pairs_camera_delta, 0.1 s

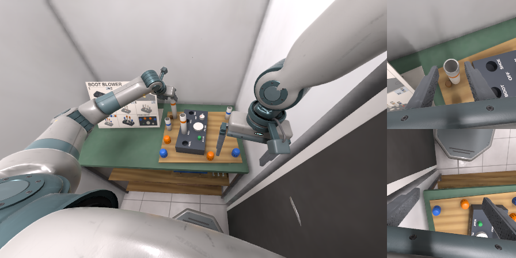R 150 88 417, 0 63 78, -97 -20 16, 128. L -139 -192 808, 15 5 99, 97 20 -16, 53. Camera 707, 0 -63 -78

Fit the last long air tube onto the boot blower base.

R: position x=+0 y=+0 z=+0 rotation rx=+0.1 ry=+0.0 rz=+0.0 | L: position x=+3 y=+12 z=+31 rotation rx=+0.1 ry=+0.2 rz=+0.2
